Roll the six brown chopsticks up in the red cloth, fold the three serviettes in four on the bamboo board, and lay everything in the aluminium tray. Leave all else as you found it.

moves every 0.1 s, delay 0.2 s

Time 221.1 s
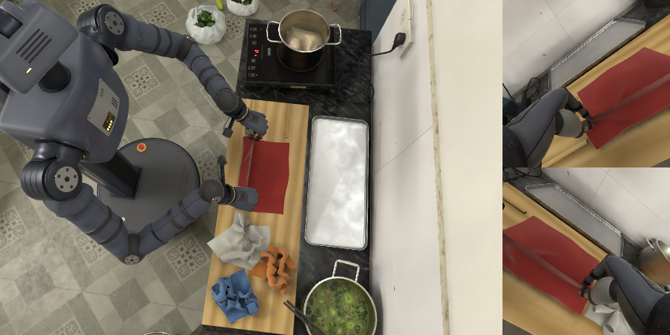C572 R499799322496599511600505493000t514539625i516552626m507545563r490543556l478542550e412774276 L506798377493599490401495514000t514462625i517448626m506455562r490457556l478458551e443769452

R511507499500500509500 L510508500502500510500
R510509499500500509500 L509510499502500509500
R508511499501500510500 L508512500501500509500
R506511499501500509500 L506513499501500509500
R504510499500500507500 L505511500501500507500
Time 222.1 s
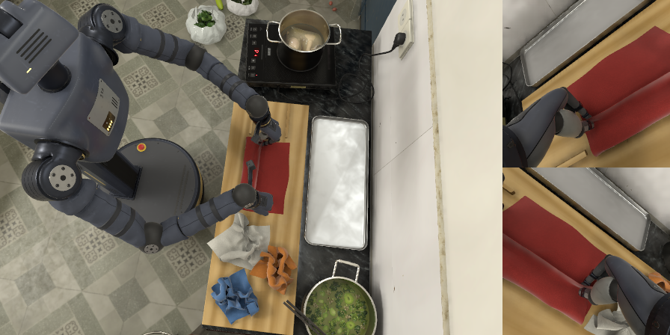C572 R506807321467594513594534494000t514539625i516552626m507545563r490543556l478542550e426769283 L513808376464593494407465514000t514462625i517449626m506455562r490457556l478458551e452765441

hold
hold
hold
hold
hold
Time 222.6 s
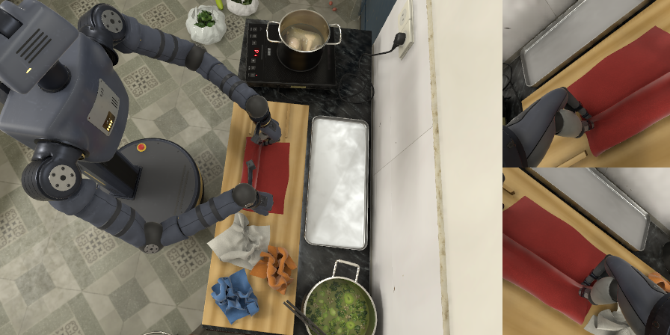C572 R506807321467594513594534493000t514539625i516552626m507545563r490543556l478542550e426769284 L513808376465593494407466513000t514462625i517449626m506455562r490457556l478458551e452765441

hold
hold
hold
Rt501509497i501492497m500499503r500499502l500499501 Lt501490497i501507498m500501503r500501502l500501501
Rt501500498i500502499m500498507r500498506l501499503 Lt501499498i500497499m500502507r500501504l501502505
Rt501493499i499511500m500499507l501498507 Lt501506499i499489500m500500508r501503507l500501506
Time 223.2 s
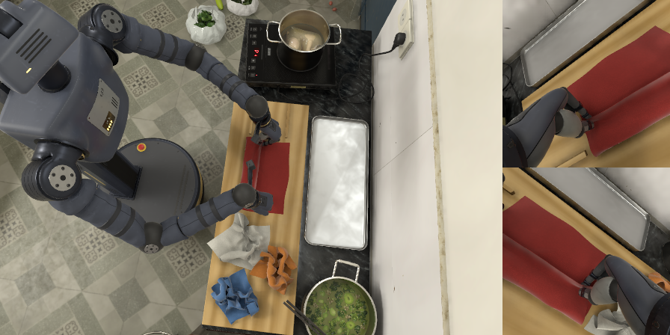C572 R506807321467594513594534493000t514539625i516552626m507545563r490543556l478542550e426769284 L513808376465593494407466513000t514462625i517449626m506455562r490457556l478458551e452765441

Rt501492500m500499508l500498505 Lt501507499i499488500m500500509r500502508l501502507
Rt500492500i499509500m500499504r500500502l500499503 Li499490500m500500502r500501505
Rt500497500m500500503r500500502l500500502 Lt500503500i499495500m500500502r500500502
Ri499504500m500501502r500500502 Li499496500m500500502r500500501l500500501
Rr500500502 Li499497501m500500502
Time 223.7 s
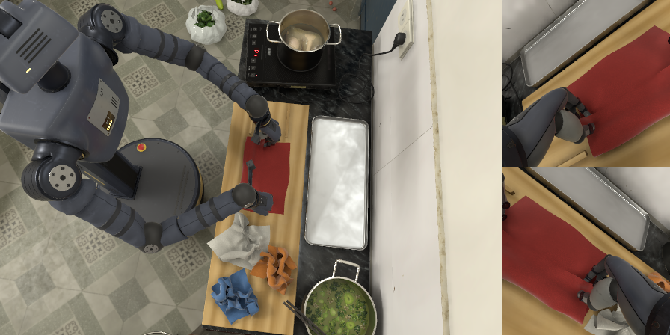C572 R506807321468594513594533493005t515532624i516560625m507543573r490541562l478539557e426769283 L513808376465593494407466513005t515468624i516439625m506456573r490460565l479461559e452765441

Ri499504501r500500502l500500502
hold
Rr500500502l501500501
Li499497501
R501500500 L500500500
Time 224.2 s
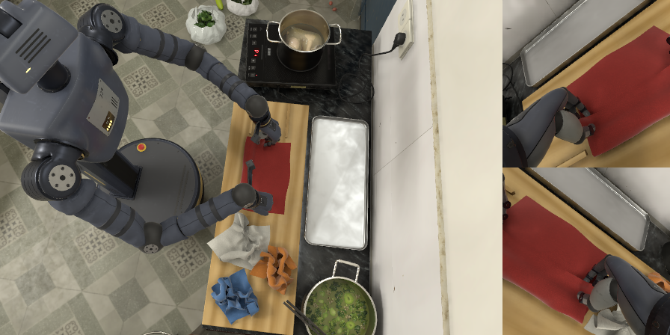C572 R506807321468594513594533493007t515531624i515562625m507544574r490541565l478539559e426769283 L513807376465593494407466514007t515469624i515438625m507456574r490460566l478461560e452765441

R501494499 L501494500
R501487500i499503501 L502488500
R500482501500499498500i500499500 L499482499500501498500i500501500
R496481503499498496500i500498500 L495481497500502495500e501496508
R490486504499497493500 L489486496499502492500
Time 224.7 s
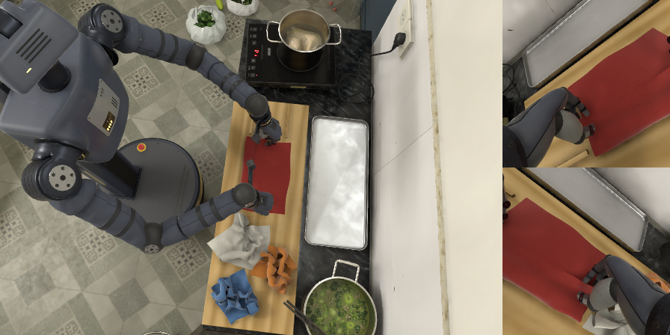C572 R506805321467594513594534493009t515531624i515565626m507544575r490541566l479539560e427768283 L513805376465593494407466513008t515469624i515436626m507456574r490460566l478461560e453764441

R486492505499496490500i500498500 L484492495499503490500
R484496506498496488500 L481496494499504489500
R484496506498496488500 L482495494499505488500
R484496506499496489500e478506487 L482496494499505488500
R484496507499495489500 L482496494499504489500
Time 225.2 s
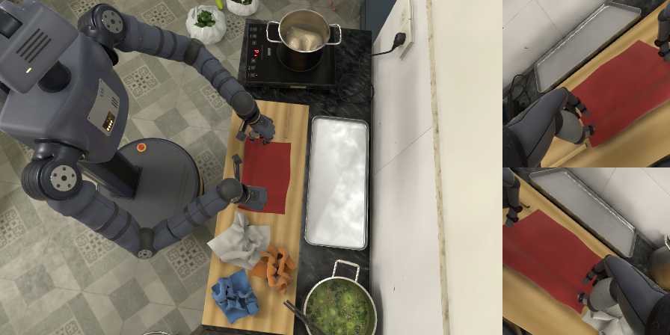C572 R501798323482598509598519498007t515531624i515562626m507544575r490541566l479539560e421771279 L508799374479598495404481519008t515469624i515437626m507456574r490460566l478461560e449766446

R484497506499495488500 L482496494499504489500
R484497506499496488500 L481497494499504488500
R484496506498496489500 L481497494499504488500
R484496506498496489500 L482496494499505489500
R484497506499496488500 L483496495499505489500
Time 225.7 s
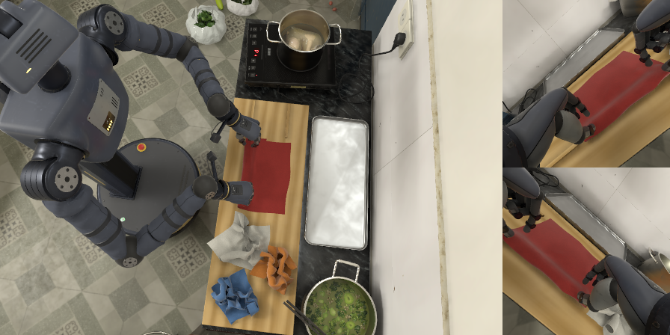C572 R494797326501600506600499506007t515531624i515562626m507544575r490541566l479539560e408774273 L500797371499600494403500526008t515469624i515437626m507456574r490460566l478461560e442769452

R484497506499496489500 L482497494499504489500
R487497505499496491500 L485498495499503491500
R491498503499497493500 L490498497500502493500
L495500499500501496500
R499500500
